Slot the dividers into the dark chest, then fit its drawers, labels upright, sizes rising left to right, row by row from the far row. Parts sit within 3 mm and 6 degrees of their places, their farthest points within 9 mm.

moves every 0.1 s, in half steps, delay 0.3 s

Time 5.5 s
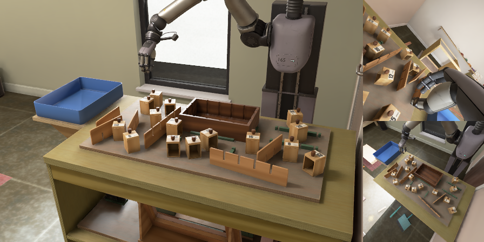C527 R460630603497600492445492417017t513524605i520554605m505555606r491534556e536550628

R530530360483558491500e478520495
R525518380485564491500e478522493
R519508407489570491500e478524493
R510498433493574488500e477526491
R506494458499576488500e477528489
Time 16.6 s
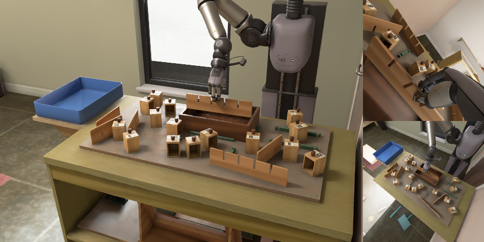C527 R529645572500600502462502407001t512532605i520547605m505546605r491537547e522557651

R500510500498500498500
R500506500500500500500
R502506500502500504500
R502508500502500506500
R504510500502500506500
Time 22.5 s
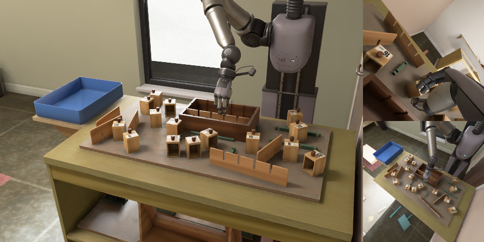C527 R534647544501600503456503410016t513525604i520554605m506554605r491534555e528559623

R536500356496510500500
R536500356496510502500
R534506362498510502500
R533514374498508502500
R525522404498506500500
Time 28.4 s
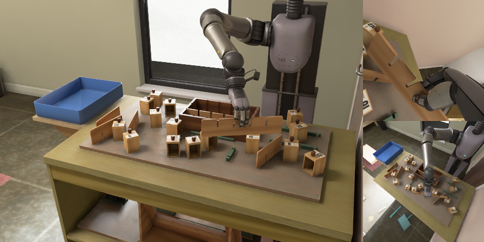C527 R542641516500600499521500402001t513530604i520545605m505544605r491536547e523580609

R496496562500432500500
R494498562500432500500
R494498562500432500500
R494498564500432500500
R494498564500434500500
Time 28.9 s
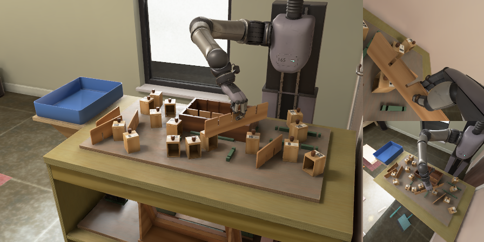C527 R541641529500600500563500422001t513530604i520545605m505544605r491536547e515589618

R496496562500434500500
R494498562502434500500
R496498562502432500500
R494498564502432500500e494516508
R494498564500432500500e494514508
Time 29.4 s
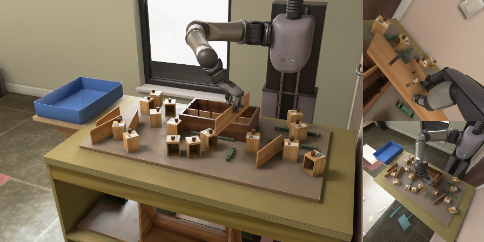C527 R539641541500600500591500459001t513530604i520545605m505544605r491536547e512593622

R494498564500434500500
R494498562500434500500
R496498562500434500500
R496498562502432500500
R494498562502434500500
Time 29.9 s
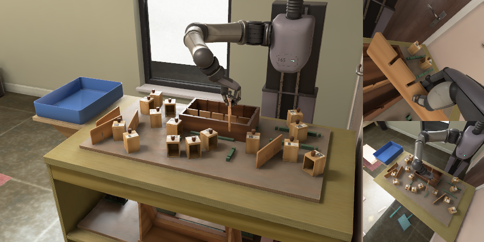C527 R538641554500600499600500505001t513530604i520545605m505544605r491536547e511595623

R494498564502434500500
R494498564500434500500
R494498564500432500500
R494498562500432500500
R494500562502434502500
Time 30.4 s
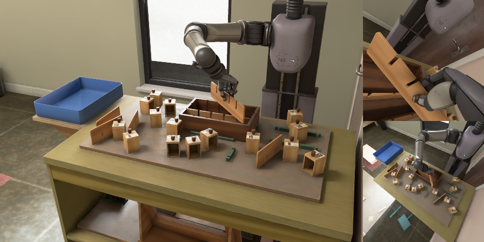C527 R536641567500600500587500549001t513530604i520545605m505544605r491536547e510594625

R495504560502436502500e495486520
R495512560500438502500e497476520
R497520550500446500500e499474518
R498526538500462500500e499482514
R499522522502478500500e500490506
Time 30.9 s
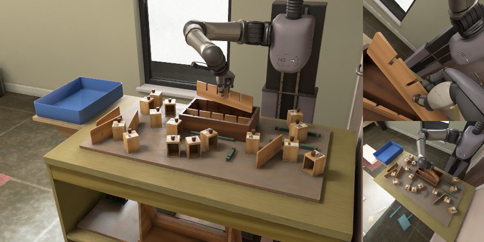C527 R535642579500600500556500583001t513530604i520545605m505544605r491536547e509592629

R501514510
hold
R502500502500498500500
hold
hold
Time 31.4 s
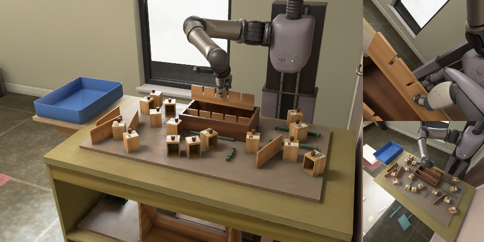C527 R534646584500600500540500592001t513530604i520545605m505544605r491536547e509590630

R504506500502494498500
R508514498504490496500
R508514498504490496500
hold
R504502500500496500500
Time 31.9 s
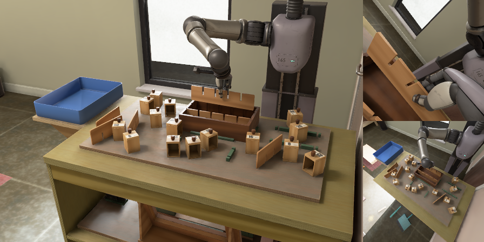C527 R534647584501600501538499593001t513530604i520545605m505544605r491536547e509590630

hold
hold
hold
hold
hold
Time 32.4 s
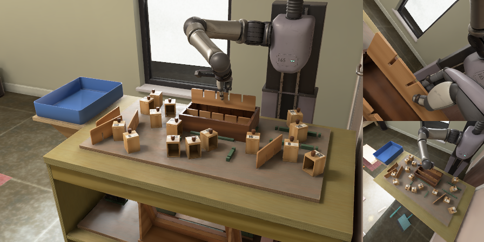C527 R535648584502600502534498594001t513530604i520545605m505544605r491536547e510590629

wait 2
R502500500
R502500500502502500500
R502504500
R502506500500502498500t499509497m500496498
R502510500
R500510500498500496500
R500508502
R498504502500500500500
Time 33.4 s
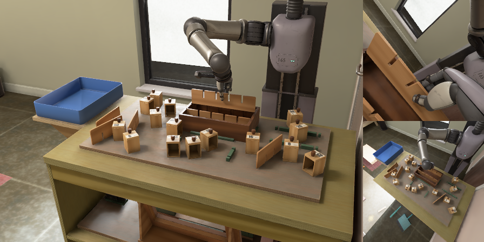C527 R535649584503600502535497594001t513530604i520545605m506544605r491536547e510591628

R500506502502500504500
R502510500502500508500
R502512500
R502510500
hold
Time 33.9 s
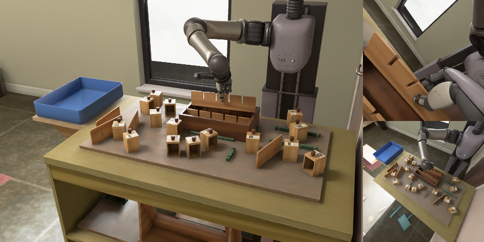C527 R535650584502600502535498594001t512531604i520544605m506544605r491536547e510591628

hold
R502490502t501511497m499495498
R502480500t502517494i498493497m498492496r500500501
R502472500t502519492i498491496m498490495e504476502
R502470500t502519492
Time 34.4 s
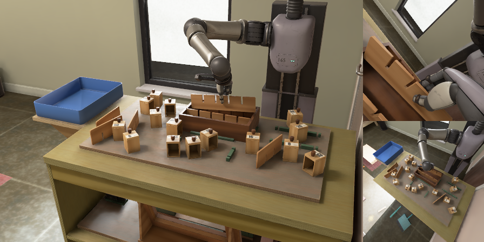C527 R535652584500600502535498594001t512531604i520545605m506544605r491536547e510591628

R502478500
Ri497491496m501490495r500500499
R502494502
hold
hold
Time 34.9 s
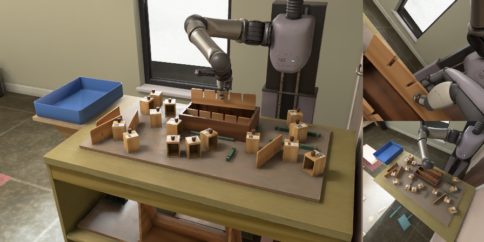C527 R535647584500600502535498594000t512531604i520544605m503543605r491536547e510588628

hold
R502502500504498502500t502516494i499492497m502492496
R502506498506496502500t501514495i499493497m502493496
R504508498t501512496i499494498m501493497
R504504498504498502500t500511496m499494497
Ri498495498
